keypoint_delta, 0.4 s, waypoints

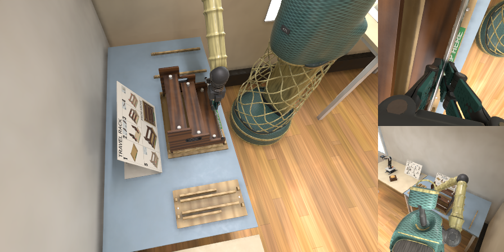R 134 944 669, -1 100 0, 99 1 17, 9. Base. Camera 1059, 0 87 49, 100 0 0

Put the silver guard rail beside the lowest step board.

R498517500511501502494501499 B500500500
